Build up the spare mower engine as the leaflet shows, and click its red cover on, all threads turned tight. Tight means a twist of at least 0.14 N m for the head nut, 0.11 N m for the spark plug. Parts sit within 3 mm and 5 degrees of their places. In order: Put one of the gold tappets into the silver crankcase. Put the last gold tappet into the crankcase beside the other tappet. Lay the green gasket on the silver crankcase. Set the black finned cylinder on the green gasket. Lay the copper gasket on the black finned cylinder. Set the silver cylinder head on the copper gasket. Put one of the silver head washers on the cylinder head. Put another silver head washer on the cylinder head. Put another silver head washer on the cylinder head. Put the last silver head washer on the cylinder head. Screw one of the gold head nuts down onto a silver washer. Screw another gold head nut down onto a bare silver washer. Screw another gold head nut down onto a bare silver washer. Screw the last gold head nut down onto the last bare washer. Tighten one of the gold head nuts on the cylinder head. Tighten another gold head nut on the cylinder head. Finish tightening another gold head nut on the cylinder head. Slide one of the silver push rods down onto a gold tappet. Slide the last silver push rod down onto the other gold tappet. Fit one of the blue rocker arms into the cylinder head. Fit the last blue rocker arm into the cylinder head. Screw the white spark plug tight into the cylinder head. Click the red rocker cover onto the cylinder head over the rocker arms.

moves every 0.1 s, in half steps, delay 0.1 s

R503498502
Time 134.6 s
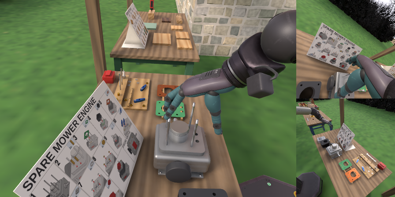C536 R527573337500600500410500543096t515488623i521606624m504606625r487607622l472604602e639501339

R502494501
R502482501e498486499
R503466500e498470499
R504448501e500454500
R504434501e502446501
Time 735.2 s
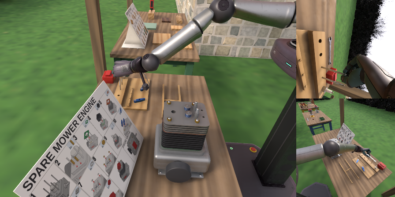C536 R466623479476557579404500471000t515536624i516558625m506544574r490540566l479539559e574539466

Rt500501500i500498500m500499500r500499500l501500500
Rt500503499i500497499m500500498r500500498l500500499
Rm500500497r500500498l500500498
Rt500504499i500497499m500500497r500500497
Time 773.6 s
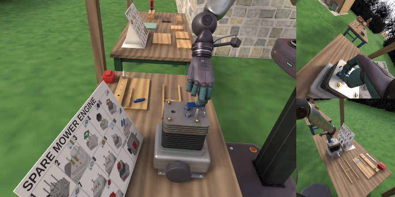C536 R544591383497600499493499400001t515539623i523553624m506558625r490542557l478541552e594482454

Rt500492502i501509502m500505501r499500507
Rr500499505l501499504
Rt500497500i500502500r500498503
R502502501
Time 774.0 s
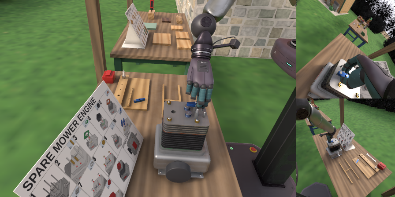C536 R544593383498600499493499400016t515531625i524562626m506562625r490541565l478539558e594483454

Rr500499501
R502494501
R502482501
R502466501
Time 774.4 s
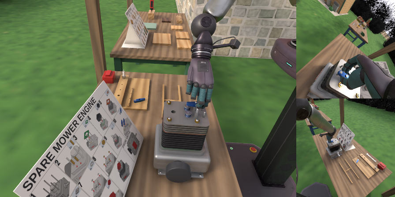C536 R544593383498600498493498400016t515531624i524562625m506562625r490540566l479539559e594483455

R502452501
R503458502
hold
hold
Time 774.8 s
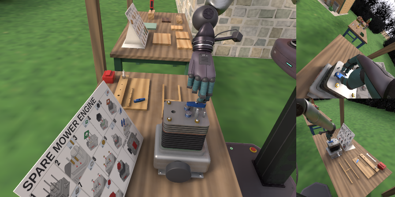C536 R544586383498600499493499400016t515531624i524562625m506563625r490540566l479539559e597479454

hold
hold
R505494511500510500500t500496500i500504500m500504500
R508490523500522500500
R512490535500534500500
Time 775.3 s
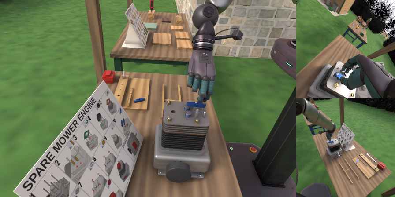C536 R544586383498600499493499400016t515531624i524563625m506563625r490540566l479539559e598478454

R515494542500542500500
R515498548500548500500
R515500548500550500500
R516502550500550500500
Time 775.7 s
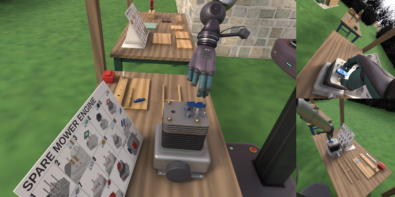C536 R546585389498600499471499404024t515527624i524566625m506567626r490540566l479539559e603474456

R516502550500550500500
R516504550500550500500
R514504549500550500500
R514504549500552500500
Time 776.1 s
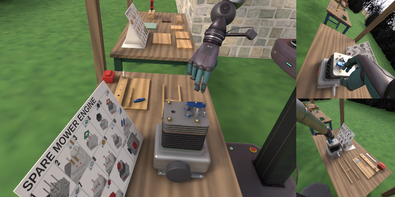C536 R548585396498600500446499416024t515527624i524566625m506567626r490540566l479539559e610469458

R513504551500552500500
R509504550502550501500
R506504551503550500500
R499504550501550498500
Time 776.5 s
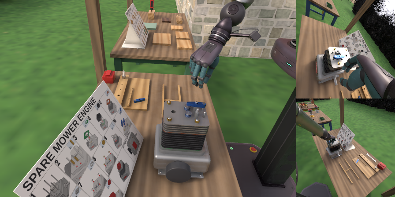C536 R550586404498600500424498435024t515527624i524566625m506567626r490540566l479539559e614466458

R494504550500550500500
R489504551500550500500
R483504552500550500500e506494467
R479504551500552500500
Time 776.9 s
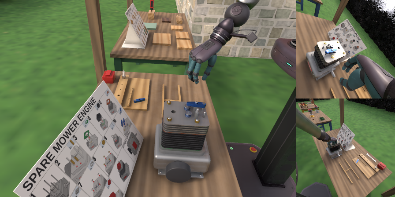C536 R549587412499600501409499458024t515527624i524566625m506567626r490540566l479539559e617464454

R473504552500552500500
R469504551500552500500
R463504552500550500500
R458504553502550501500
